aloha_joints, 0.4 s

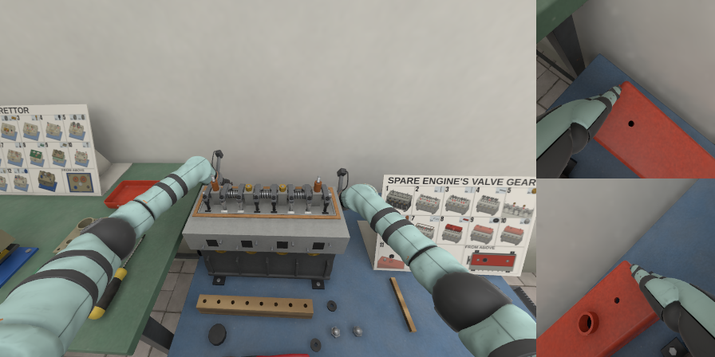R joints 66 16 -39 43 81 -51 106, 691 6 810, 14 93 -33, 57 -35 -74, 26, tips 46 87 63, 23 122 80, 4 130 84. L joints 58 44 -37 53 98 -70 116, 679 260 815, 27 -85 -45, -27 -52 81, 27, tips 46 -87 63, 23 -123 79, 4 -131 83. Torso joints 214. Base. Head 13 31. Camera 167 22 1345, 73 19 -65, 23 -97 -4
[1.010, 0.760, -0.640, 0.927, 1.717, -1.227, 2.031, 0.34, 0.046, -0.087, 0.063, 0.023, -0.123, 0.079, 0.004, -0.131, 0.083, 1.143, 0.282, -0.688, 0.754, 1.412, -0.882, 1.859, 0.32, 0.046, 0.087, 0.063, 0.023, 0.122, 0.080, 0.004, 0.130, 0.084, 0.214, 0.000, 0.000, 0.000, 0.231, 0.549]

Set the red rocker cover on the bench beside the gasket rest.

[1.024, 0.733, -0.655, 0.931, 1.696, -1.217, 2.062, 0.19, 0.047, -0.087, 0.063, 0.022, -0.121, 0.080, 0.004, -0.128, 0.087, 1.165, 0.244, -0.696, 0.719, 1.395, -0.866, 1.868, 0.19, 0.046, 0.087, 0.063, 0.023, 0.120, 0.081, 0.004, 0.129, 0.085, 0.214, 0.000, 0.000, 0.000, 0.230, 0.550]
